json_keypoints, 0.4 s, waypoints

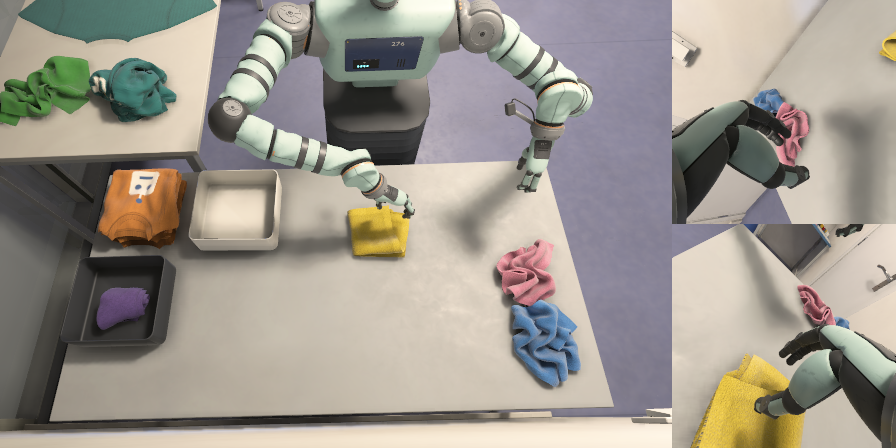R 463 20 843, 0 0 -100, 29 96 0, 55, tips 13 6 105, 18 73 105, 3 73 105. L 446 311 961, -9 0 -100, -99 8 9, 39, tips 13 -14 104, 18 -65 105, 3 -65 105. Base. Camera 948 -107 1797, -42 -2 -91, 2 100 -3
{"right": {"points": [463.5, 20.6, 962.6, 452.3, -15.5, 842.7, 474.1, 56.2, 842.5], "thumb": [12.7, 5.8, 104.6], "index": [17.9, 73.4, 105.4], "middle": [3.2, 73.2, 105.2]}, "left": {"points": [456.8, 310.7, 1080.1, 417.2, 313.7, 963.1, 475.8, 308.7, 958.0], "thumb": [12.7, -13.6, 104.4], "index": [17.6, -65.1, 105.3], "middle": [3.0, -65.2, 105.1]}, "base": [0.0, 0.0, 0.000]}

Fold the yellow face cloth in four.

{"right": {"points": [465.6, 26.9, 941.8, 459.1, -13.7, 822.1, 472.6, 65.4, 821.4], "thumb": [12.8, 3.2, 104.5], "index": [17.9, 75.9, 105.4], "middle": [3.2, 75.8, 105.2]}, "left": {"points": [456.8, 310.5, 1080.1, 417.1, 313.5, 963.1, 475.6, 308.5, 958.0], "thumb": [12.8, -13.4, 104.4], "index": [17.6, -65.8, 105.3], "middle": [3.0, -65.3, 105.0]}, "base": [0.1, 0.0, 0.000]}
